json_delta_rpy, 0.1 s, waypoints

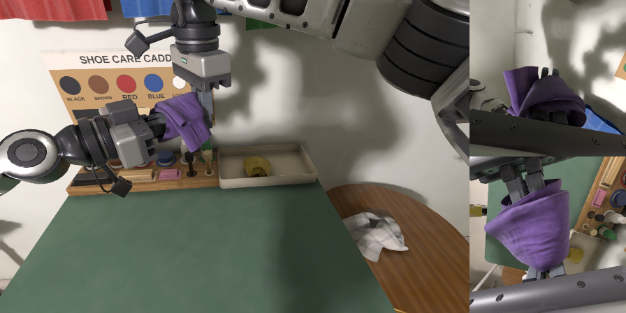R 502 -9 1077, 0 0 -100, 89 46 0, 7. L 487 19 1095, 46 -89 0, 89 46 6, 3. Base. Head -8 36. Camera 127 -12 1266, 80 -11 -59, -14 -99 0

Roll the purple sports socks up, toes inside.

{"right": {"position": {"x": -0.6, "y": -0.2, "z": 0.0}, "rotation": {"roll": 0.1, "pitch": 0.5, "yaw": 0.0}, "grip": 0.04}, "left": {"position": {"x": 0.6, "y": -0.3, "z": -0.4}, "rotation": {"roll": -0.1, "pitch": 0.1, "yaw": 0.2}, "grip": 0.00}, "head": {"pan": 0.0, "tilt": 0.1}}
